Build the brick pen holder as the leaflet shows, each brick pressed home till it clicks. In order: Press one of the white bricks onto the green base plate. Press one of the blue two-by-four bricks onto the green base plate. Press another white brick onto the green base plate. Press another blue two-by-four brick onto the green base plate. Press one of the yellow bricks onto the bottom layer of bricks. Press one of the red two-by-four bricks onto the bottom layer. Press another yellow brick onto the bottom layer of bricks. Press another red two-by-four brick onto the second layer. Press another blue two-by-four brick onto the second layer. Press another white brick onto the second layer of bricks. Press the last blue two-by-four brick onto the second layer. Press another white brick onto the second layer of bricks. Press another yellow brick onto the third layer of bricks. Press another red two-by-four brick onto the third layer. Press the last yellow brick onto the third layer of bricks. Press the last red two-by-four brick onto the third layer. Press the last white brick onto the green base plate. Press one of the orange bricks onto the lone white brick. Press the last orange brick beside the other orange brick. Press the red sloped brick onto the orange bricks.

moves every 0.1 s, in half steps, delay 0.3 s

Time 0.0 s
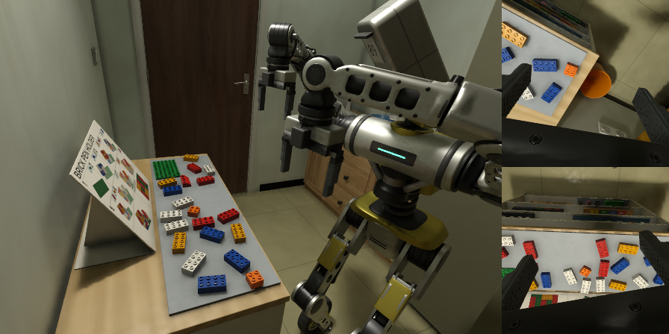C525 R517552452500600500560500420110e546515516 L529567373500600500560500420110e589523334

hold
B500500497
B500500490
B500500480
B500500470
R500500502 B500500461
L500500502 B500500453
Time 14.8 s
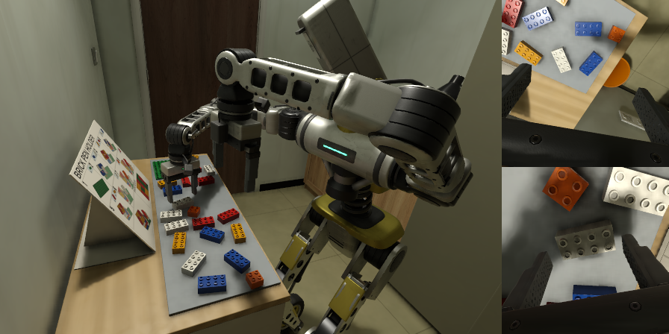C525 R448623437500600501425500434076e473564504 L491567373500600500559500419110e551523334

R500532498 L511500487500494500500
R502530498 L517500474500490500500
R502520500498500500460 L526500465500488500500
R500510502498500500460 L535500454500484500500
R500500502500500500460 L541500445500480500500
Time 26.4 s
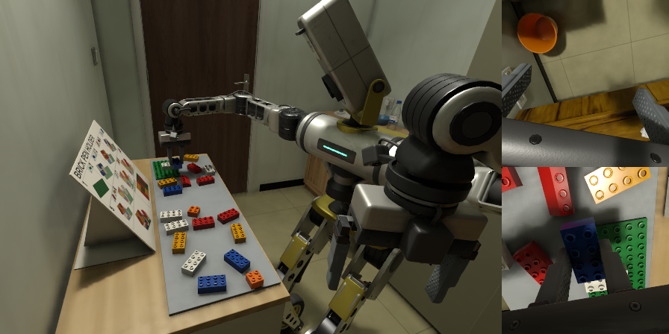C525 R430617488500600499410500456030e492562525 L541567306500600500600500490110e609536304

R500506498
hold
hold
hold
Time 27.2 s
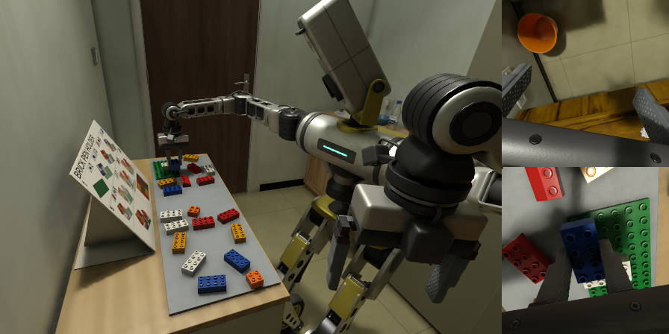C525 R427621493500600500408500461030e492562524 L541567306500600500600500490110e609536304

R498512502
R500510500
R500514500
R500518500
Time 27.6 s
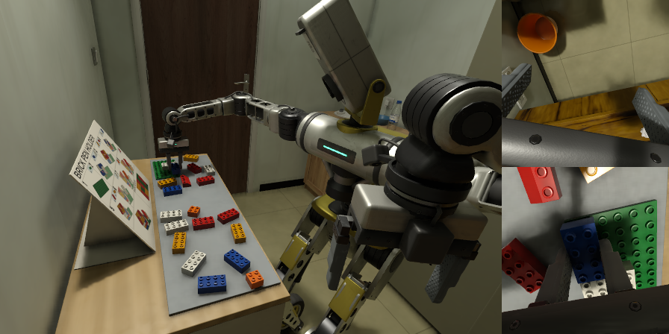C525 R427626493500600500408500461030e492562524 L541567306500600500600500490110e609536304

R500526500
R500532500
R500518500
R500506500
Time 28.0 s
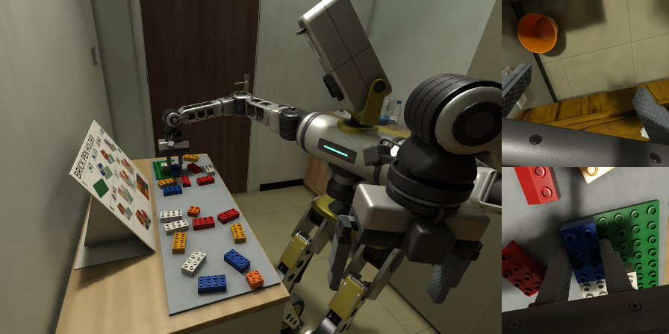C525 R427627493499600500408500461030e491562524 L542567306500600500600500490110e609536304

R500504500
R500502500
hold
hold
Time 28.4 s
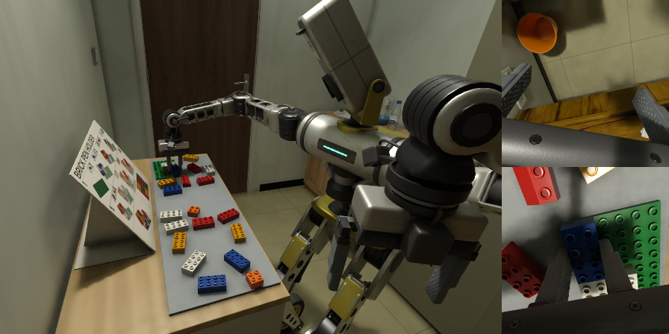C525 R427628493500600500408500461030e491562524 L541568306500600500600500490110e609536304

R500502500500500500510
hold
hold
hold
R500492500500500500503
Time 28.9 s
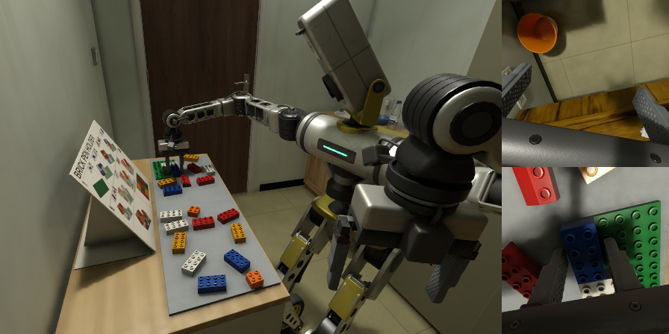C525 R427628493500600500408500461040e491562524 L541567306500600500600500490110e609536304

R500478500
R503462492500502500500
R508454479500506500500
R517460454500512500500
R528474423500516498500
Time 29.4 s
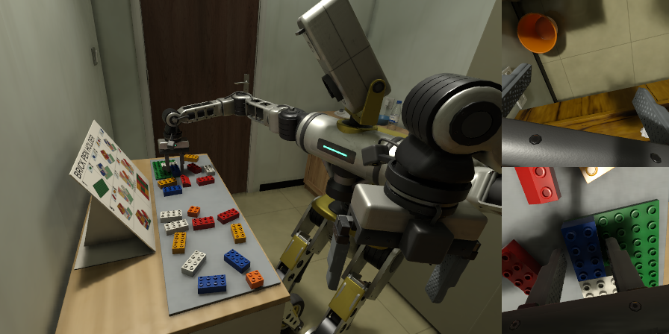C525 R427626493500600500408500461043e492562524 L541567306500600500600500490110e609536304

R534484400500518498500
R537490394500518500500
R537494396500518500500
R538498398498518500500
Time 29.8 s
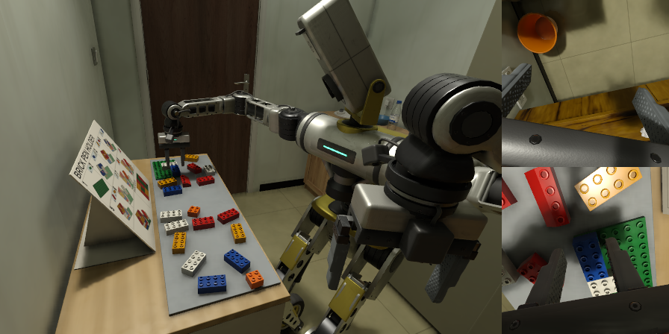C525 R430618485500600500405500467043e491562523 L541567306500600500600500490110e609536304

R538498398498518500500
R538498398500518500500
R535500396500518498500e450502441
R535502396498518498500e453500435
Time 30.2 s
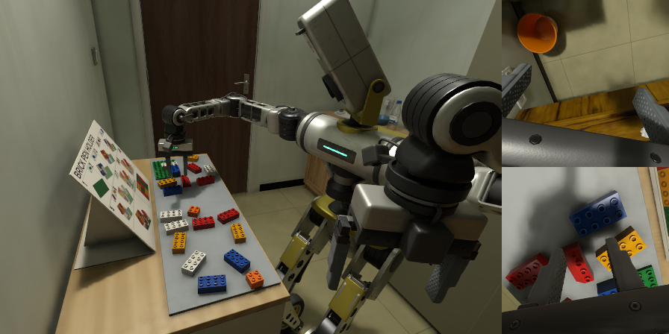C525 R438616462500600500402500480043e483563517 L541567306500600500600500490110e609536304

R537500396498520500500e456508430
R538502398500520500500e457510420
R538504398500518500500
R537504396498518500500
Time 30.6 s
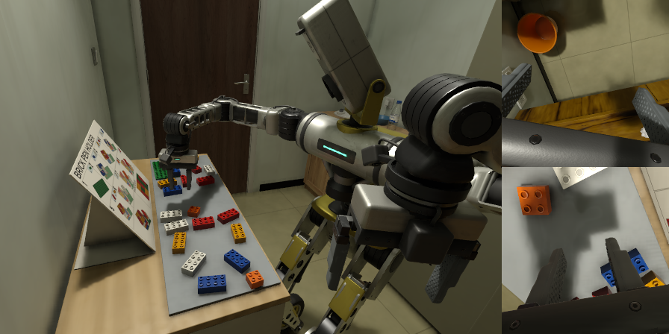C525 R447616436500600500400500496043e472564504 L541568306500600500600500490110e609536304

R536504398498518500500
R536506398500518500500
R538508398500518500500
R538510398500518500500
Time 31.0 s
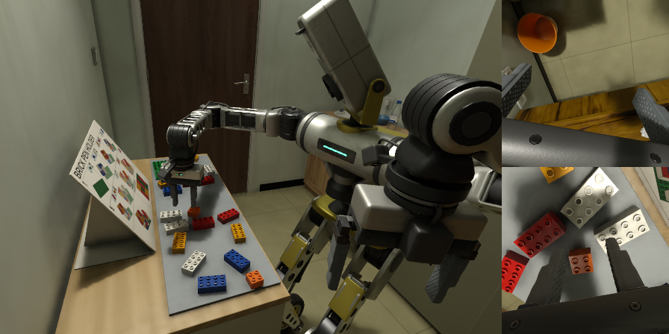C525 R455616413500600500401500510043e464567485 L541567306500600500600500490110e609536304

R534512402498518500500
R531514410498518500500
R527516429498516500500
R519518450498514500500
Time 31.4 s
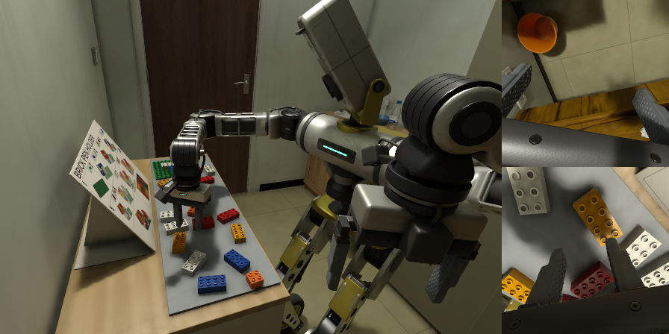C525 R463618390500600501403500524043e461569462 L541567306500600500600500490110e609536304

R509514471500510500500
R505506487
hold
hold
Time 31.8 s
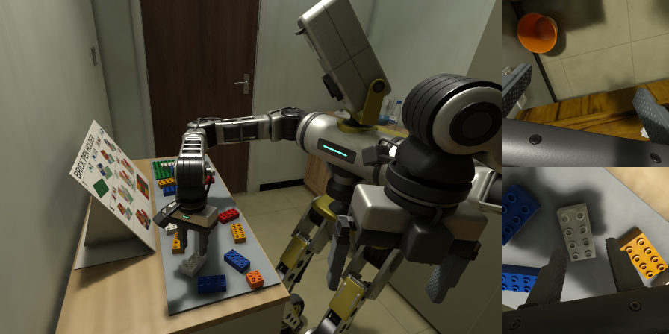C525 R469622374500600500407500536043e463571446 L541567306500600500600500490110e609536304

hold
hold
R500520500
R500536500500498500500
R500534500
